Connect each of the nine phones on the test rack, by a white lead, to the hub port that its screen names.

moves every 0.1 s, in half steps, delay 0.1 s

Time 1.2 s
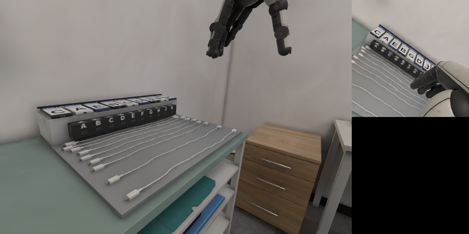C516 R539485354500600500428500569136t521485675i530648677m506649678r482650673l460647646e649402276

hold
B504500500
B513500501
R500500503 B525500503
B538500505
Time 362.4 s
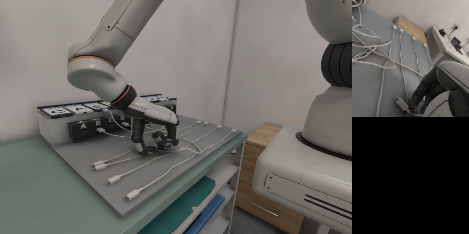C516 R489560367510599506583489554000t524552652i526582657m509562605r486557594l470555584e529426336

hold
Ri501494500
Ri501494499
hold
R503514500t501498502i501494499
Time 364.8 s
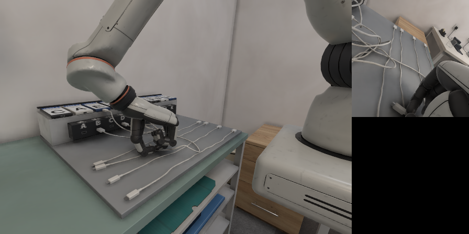C516 R489561367510599506583489554000t524553651i527571654m509562597r486557587l470556578e529426336

Rm500500496r499501496l500501497
Rt503515495i503486492m500500496r499501496l500501497
R508502503t502513496i502488493m500501497l500501498
R508492503t502510498i502490495r500502499
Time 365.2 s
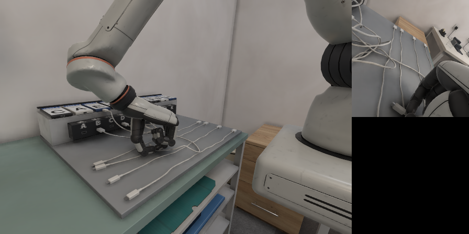C516 R489560367510599506583489554000t524553652i527571655m509562592r486558581l470558574e529426336

R507482502m500501501r500502501l500500501
R506472500t502511496i501489493m500500502
R506466497l501500502
R507466496t501508497i499491494
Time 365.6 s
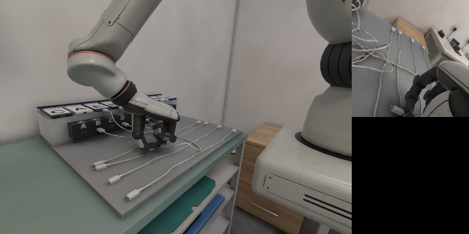C516 R490556367511599505583488554000t523554653i527571657m509563592r486560582l469558574e532423336

R506476497t502507498i502492495
R503492500
Rt502508497i501491494m500500499r500500499l500500499
Rm500501498r500501498l500500498
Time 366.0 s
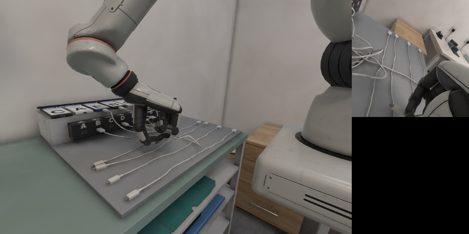C516 R491552366511599506583488554000t524554654i528572657m509563593r486560582l470559575e534422336

Rm500501497l500501498
Rr499501498
R506496503
R508488509l500500499
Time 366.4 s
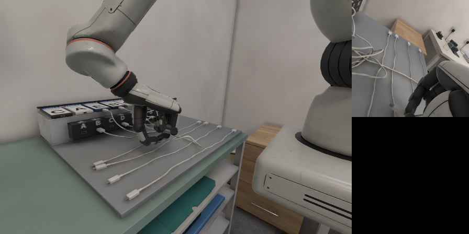C516 R491552366511599506583488554000t524554654i528572657m509564590r486561580l469559573e534422336

R513476520500498500500
R522466532500494500500
R530458543499494501500t502509496i501490493r500501499
R535454555499492501500t502511495i501488492
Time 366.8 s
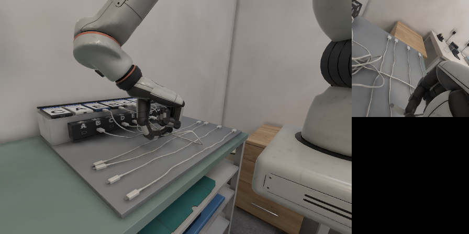C516 R494547372511599505582488556000t524554654i528572657m509564590r485561580l468559572e541417338

R540458564500492500500t502513494i502486491
R542468568501492499500t503514493i503485490
R543476572501492501500t502513494i501486491
R543482575501492501500t502510496i501489493m500500502r500499502l501499502
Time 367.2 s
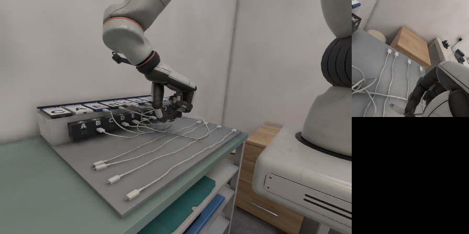C516 R502539386509599505578490562000t523555654i527572657m509564590r486561579l468559572e552411342

R541486576501494499500t502507497i502491494m500499503r500498503l501499503
R541486579501492499500t502504498i501494496m500499505r500498504l501498504
R536488579501492501500t501503499m500499506r500498505l501499504
R530490582501492501500i500495497m500499506r500499505l501499504
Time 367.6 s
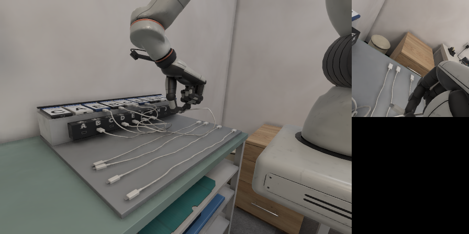C516 R510536400509600504575491565000t523555654i527572657m509563593r486560582l469558575e557408345

R518496584503492500500r500499504l501499503
R511498588503492500500t501504498m499500503l501499502
R504500586503492500500t501505498i501494496
R500500588501492501500t502506498m500500501
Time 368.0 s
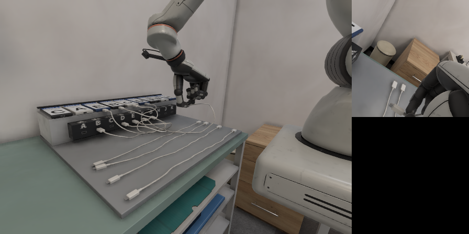C516 R515535421507600504571492570000t523554654i527571657m509562599r486558588l470556579e560409352

R492502585501492501500i502493495
R480506581501492501500t502507497i502492495m500500499r500500499
R472510573503492500500l500501499
R467512561503494500500t501508496i501491494m500500498
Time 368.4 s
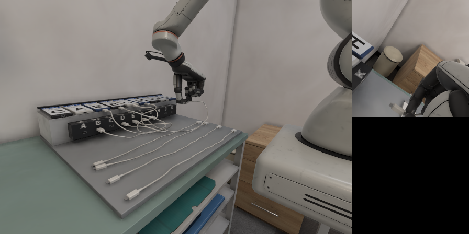C516 R512536439507600504566493575000t524554654i528571657m509562599r486558588l470556579e555413360

R469510546503494503500r500501499
R478506529t502509496i502490494r500501498l501500499
R488504517t502510496m500501499
R496502507501498501500t502510495i501489493m500501498r500500498l501500499
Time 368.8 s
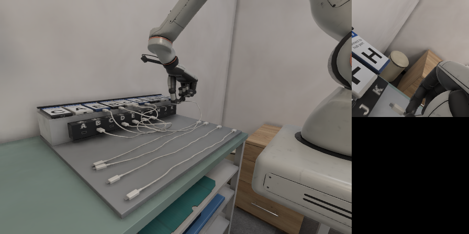C516 R507537448506600504564493577000t524554654i528571657m509562597r486559586l469557578e552416364

Rt500510495i497491493m500501497r500501497l500501498
Rt499507497i495494496m500501496r500501497l500501497
Rt499504498i495496497m500500498l500501498
Rm500499501r500500501l501500501
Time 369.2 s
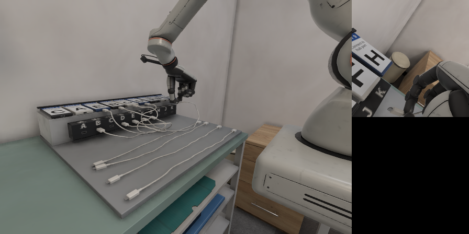C516 R506538449506600505563493577000t524554655i530571657m509563594r486560583l469558576e552417364

Rm500499503r500499502l501499502
R500500497t502505498
Rt502506498i501494496
Rm500500499
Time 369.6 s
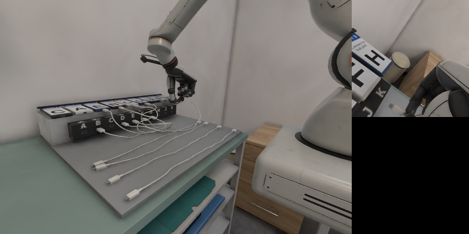C516 R506538448505600505563493577000t523554654i527571657m509562595r486559585l470557577e551417364

Rt502507497i501493495r499501499l500501499
Rt503507497m500501498r499501498l500501498
Rt503508497i502492495m500501498r499501497
R500498500501500499500t503509496m500501497l500501498
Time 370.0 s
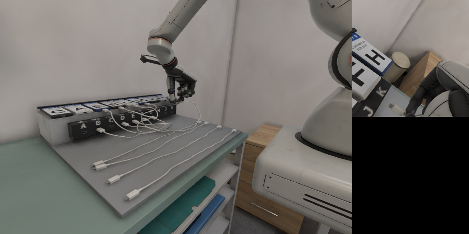C516 R506538448505600505563493577000t522554654i527571657m510562594r486559584l469558576e551417364

R499496501504500496500i502491494r500501498l500501498
R496496501507500493500m500501497r500501498
R493496504510500493500r500501498l501501498
R490496507512500492500t503510495i502490493r500501498
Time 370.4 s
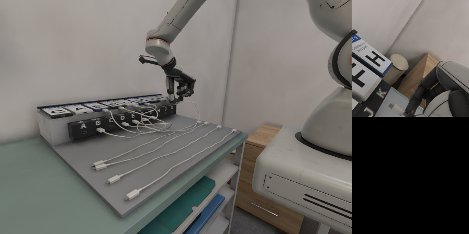C516 R505537449509599508563488577000t523554655i527571657m510564591r486560581l469559574e549418364

R490496507515500489500t503509496i502491494
R490496507516500488500t503510495i502490493m500500499
R489496505515500489500t502512494i500488492
R490496507512500489500i498489492
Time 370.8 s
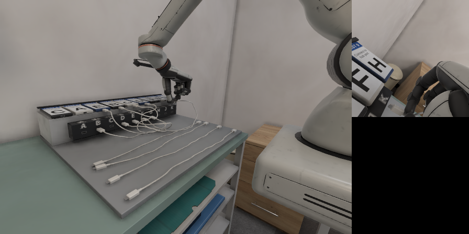C516 R503537451517597519561475575000t526554655i533570656m510564589r486561580l469560572e544422364

R491496505510500490500t500509496i495493495m500500501l500499501
R494498505509500495500t501505498i497495497m500499503r500499502l501499502
R497498503506500497500t501504498i498496497m499498505r500499504l501498504
R501498501503500497500m499499505r500498505l501498504
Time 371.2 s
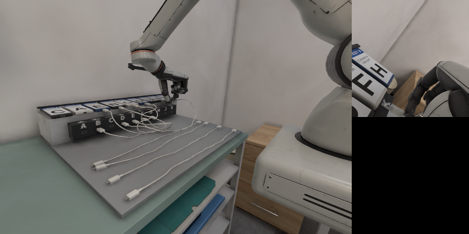C516 R501536453522594525560467573000t522554655i527571657m510563591r486560581l469559574e540424365

Rm500499504l501499503
Rt503505498i501494497
Rt503506498i501494496
Ri501493496m500501499r500501499l500500499
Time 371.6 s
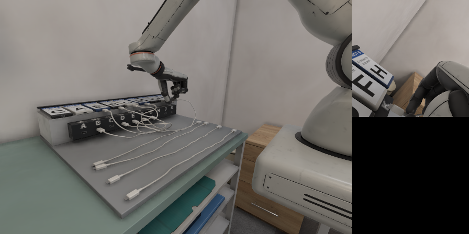C516 R501536453523594526559465573000t522554654i527571657m509562595r486559585l470557577e540425365

R500498500498500504500t503507497m500501498r500501498l500501498
R501498501494500508500i501492495m500501497r500501497
R504498502488500511500t504508497i502492495l501501498
R506498503482502516500t504509496i502491494m500500498r500501498
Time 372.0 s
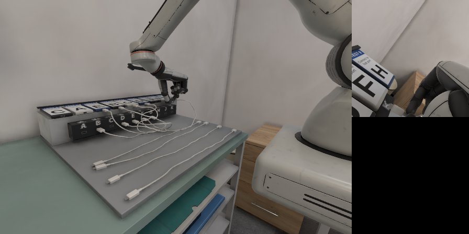C516 R501536453520595523561470573000t522554655i527571657m510563593r486560583l469558575e542423365

R506498503478502520500
R505500506475502523500t503510495
R505500506474502525500i502490493r499500500
R505498506474502525500t504511495i502489493m499500501l500500501
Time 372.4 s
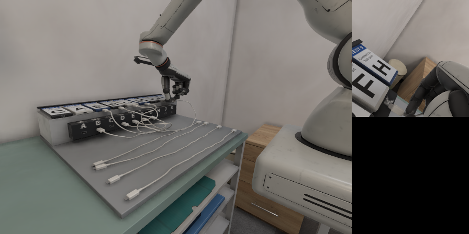C516 R501537453506600507565491576000t522554655i527571657m510563592r486560582l470558574e549420367

R504498504475502526500r500499501
R506500503475502526500t504512494i502488492m500500502
R507500504475502526500i500489493
R507500504475502526500t502508496i500492495r500500501l501499501
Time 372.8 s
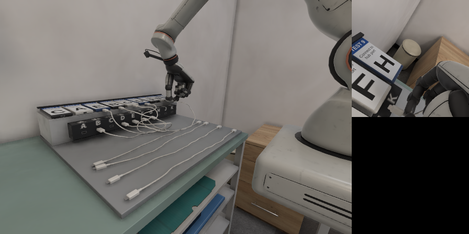C516 R501538453487598488565518574000t523555655i528571657m509563593r486559583l469558575e555417370

R507502504477502525500t502505498i500495497m500500502r500500502l501499502
R505504506477502525500t502504498i499496497m500499504r500499503l501499503
R505504506475502526500i500496497m500499504r500499504l501499503
R507504504475502526500m500499504l500499503
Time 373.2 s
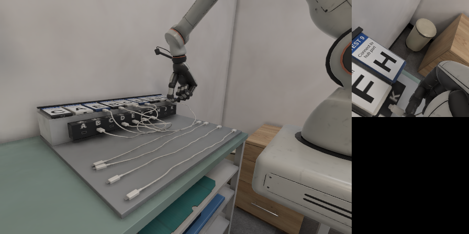C516 R500538454469591471560542567000t522554655i527571657m509562596r486559585l470557577e560418374

R506504503478502523500t503505498i501495497
R504504502482502519500i501494496
R503500500487500515500t503506497m500501500l501500500
R504500499491500511500t503507497i501493496r500500499l501500499
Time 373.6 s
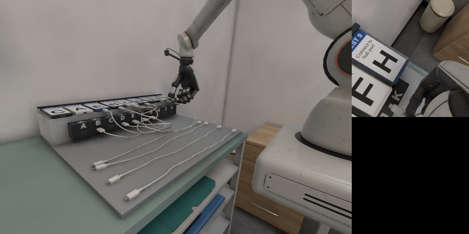C516 R500539454455579459553561559000t522554655i527571657m509561599r486558588l469556580e563420379

R503500500i501492495m500501499
Rt504508496i502492495l500501499
Rm499500499r500500499l500501499
Rt504509496i502491494m499500499
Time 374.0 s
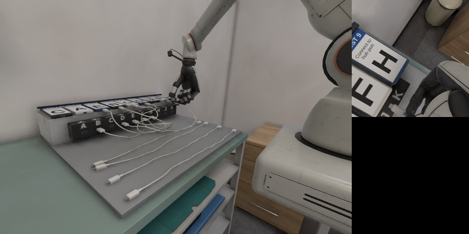C516 R500539454452576457551564557000t522554655i527571657m510562598r486558587l470557579e564420380

Rt503510496i501490494m500500498r499500499l501500499
Rt503511495r499501499
R499500499i503489493r500501498l500500499
R497500500t504512494m500500499
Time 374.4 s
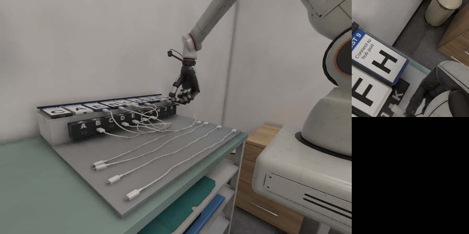C516 R500539454452576457551564557000t522554655i527571657m509562596r486559586l470557578e563420380

R494500503i503488492l500501499
R493498504t504513494m500500498r500500499l501501499
R493498504
R494498505t504514493i503487491r499500498l501500499
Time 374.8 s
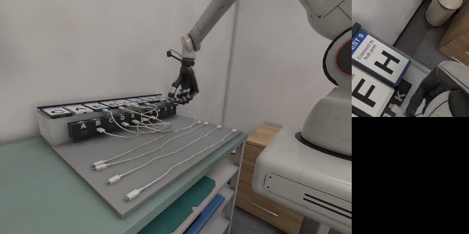C516 R498539455452576457551564557000t522554655i527571657m510562595r486559584l469558576e563421381

R496498504500498497500t504515493i503486491m500501499l500500499
R496496504502496496500t504513494i503488492m500501498r500501498l500500499
R494496505502496496500t504510495i502491494m500500499r500501500
R493496507503498497500t503507497i501493496m499499501r500500501l501500501
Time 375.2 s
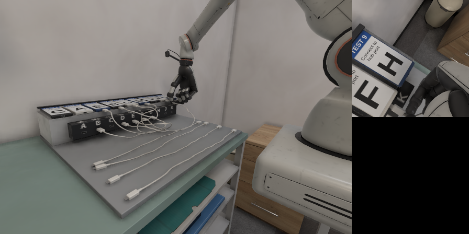C516 R498539456455578456551563559000t522555655i527571657m510563593r486560583l469558575e561422382

R491496508t503504498i501496497m499499504r500499503l501499502
R490496510i501495497m499499505r500499504l501499503
R490496510
R490496507t503506497i501493495l501500502
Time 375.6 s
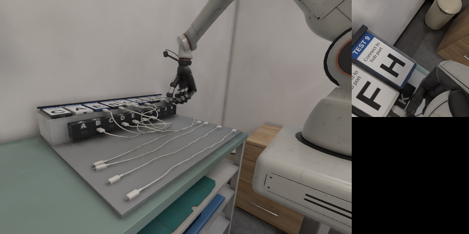C516 R497539457456579457552562559000t522554655i527572657m509562597r486559586l470557578e560423383

hold
R493494504t503507497i502491495
hold
Rt503508496i502490494m500501500r500500499l500500499
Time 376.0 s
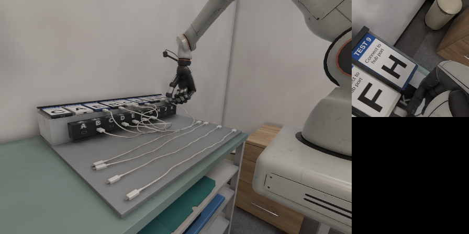C516 R497539457456578457552562559000t522555655i527573657m509561597r486559587l470557579e560423383

hold
R491494505t503509495i502489493m500501499
R490496507
R490496507t503510495i502488493m500500499r500500499l501500499
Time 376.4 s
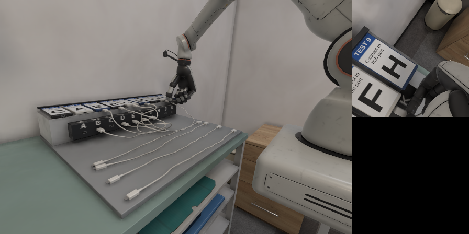C516 R497539457456578457552562559000t522555655i527573657m509562597r486559586l469557578e560424383

R491496505500498500500t504511494i503487492m500500499r500500498
hold
Rt504512494i503486492m500500498l500501499
hold
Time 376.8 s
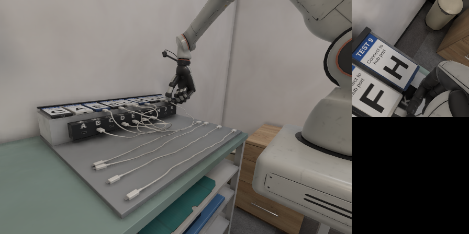C516 R496539458456578456551562559000t522555655i527572657m509562595r486559585l470557577e560424383

Rt504513493i503485491r500501498l500501499
hold
R491494505t504515492i504485490m500501499l501500499
R488494508i503484489m500501498l501500499
hold
R488494508t504516491i504483488r499501498l500501499
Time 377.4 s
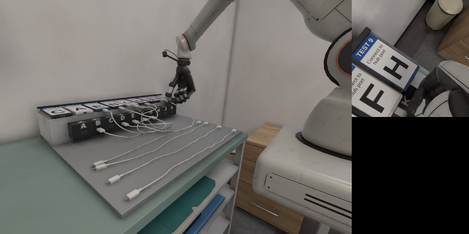C516 R496539458456578456551562559000t522555655i527572657m509563593r486560583l470558575e560424384

hold
Rt504518491i504482488m500500499l500501499
hold
Rt504519490i504481487m500500498r500501499l500500499
hold
R493496504t505519489i505480486m500501498r500501498l500500499
R496494501i504481486r500500499
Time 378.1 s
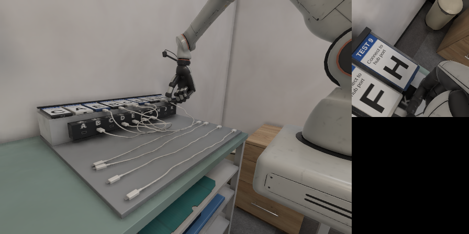C516 R496539458456578456551562559000t522555655i527572657m509563590r486561581l468559573e560424383

Rt504511493i503490491m500500503r500499502l501499502
R497496503t502500498i500504497m500498511r500497508l502497507
Rt501494500i498511499m500497512l501497510
Rt500494500i494512500m499498511
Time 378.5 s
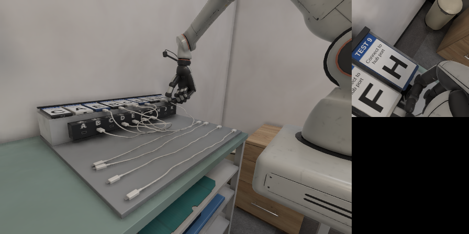C516 R496539458456578456551562559000t523554655i530575656m509562597r486559585l469557578e560424383

Rt503494501i496512502m499500506r500500503l500499505
Rt504495500i496510502r500500503l501500502
Rt505497500i497509502r500500503
Ri497508503m500500501r500500503l501500501
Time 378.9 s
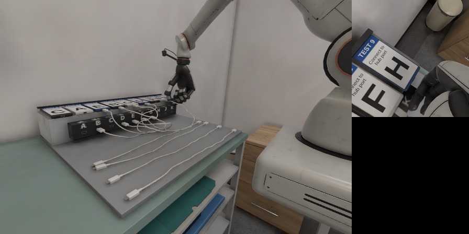C516 R495538458456579457551561560004t521547654i526583655m509562605r486558591l470556584e560424383

Rt506499500
Rt506500501r500499502
R501500501t506500501i497507503
R504498502t507501501m499500500
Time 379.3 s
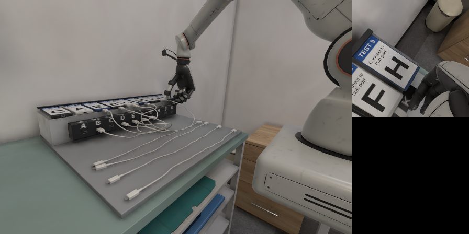C516 R496538458456579457551561560005t523547655i525585656m509562606r486557593l470555585e560423383

R508492506i498507503
R515484508t506502500i498505502
R524474505i500500501
R531476495t497499499i501497498
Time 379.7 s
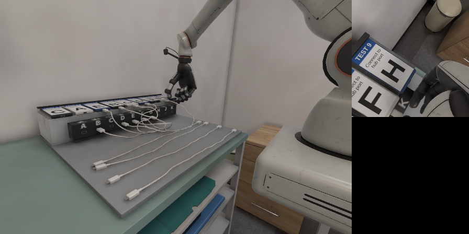C516 R499535459456579456551562560007t529548655i524591659m508562606r486557593l470555585e562422382

R530484485501494499500t496499500i502496498
R531492474504486496500t496499500
R541496456507480493500
R553496442510472490500
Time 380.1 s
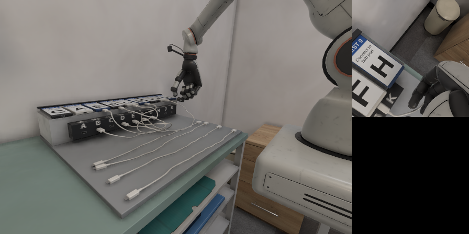C516 R506533453462581455547558566006t525547655i526587657m508561605r486557593l470555585e566417376

R555496432510468490500
R543496429512466492500
R518498423513466491500
R490500419514466492500i499499500m501501500
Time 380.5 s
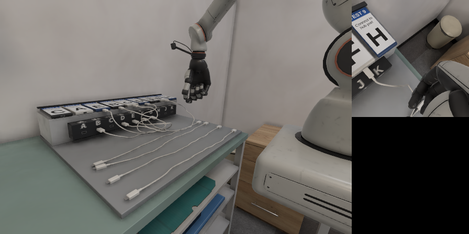C516 R516533440476586455534550580006t525547655i526587657m508561605r486557593l470555585e571410366

R466502417513466493500
R452502413513466493500
R448504412514466495500
R448504412514466498500
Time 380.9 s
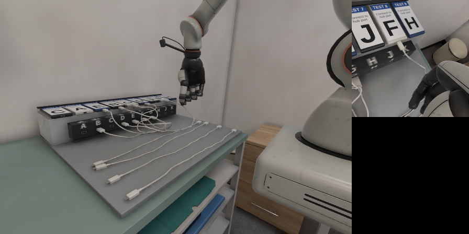C516 R508534422492592462514539591006t525547655i525587657m509562605r486557593l470555585e572406354

R448504412514466500500
R448504412513466502500
R452506414513468502500
R449508413513468502500
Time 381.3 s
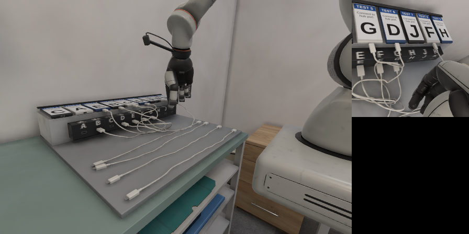C516 R496536402503596474487526596006t525547655i525587657m509562605r486557593l470555585e573403344

R449512413513466505500
R449516416511466506500
R449520416511466506500
R449522419511468506500
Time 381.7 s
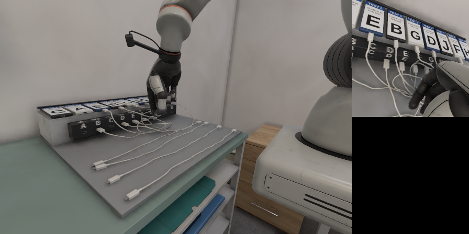C516 R484539384506599486462515591006t525547655i525587657m509562605r486557593l470555585e571403339

R449522419512468507500
R450522418511466509500
R452522419510466510500
R454524425510468510500
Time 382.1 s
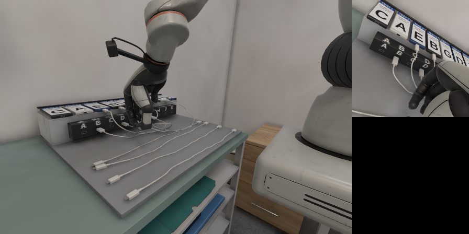C516 R472544367504600498440504580006t525547655i525587657m509562605r486557593l470555585e565405336

R455528438508468512500
R460532455508472512500
R474530475505480509500
R486520491501488507500
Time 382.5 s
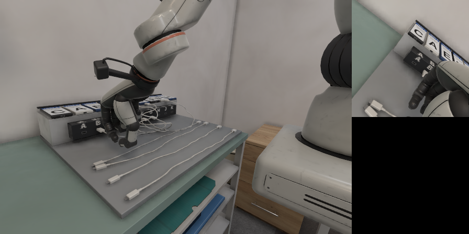C516 R464550356498600505425496566006t525547655i525587657m509562605r486557593l470555585e559407334

R496508501
hold
R501498501
R501498501
